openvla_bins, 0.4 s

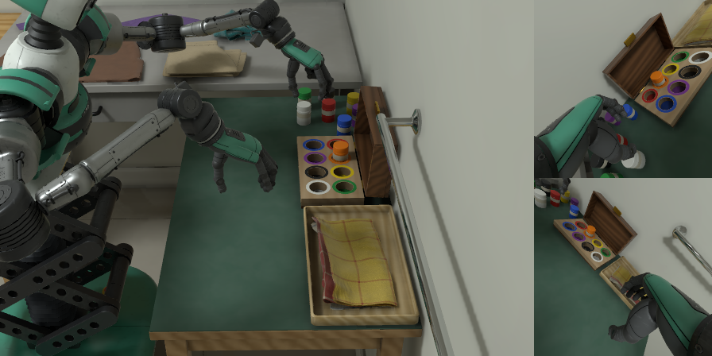R -46 9 1265, 2 82 57, 97 -16 20, 63, tips 15 8 124, 21 86 125, 4 86 125, -13 87 122, -27 89 109. L 104 -211 1659, 10 84 54, -92 -12 36, 51, tips 15 -14 125, 24 -80 125, 6 -80 126, -10 -40 66, -21 -39 59. Base. Camera 898, -2 -82 -58

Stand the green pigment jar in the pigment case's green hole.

128 128 128 128 128 128 167 128 128 128 128 128 128 128 128 128 128 128 128 128 128 128 125 102 168 129 152 144 137 128 128 128 128 128 128 128 128 128 128 128 128 128 128 128 128 128 128
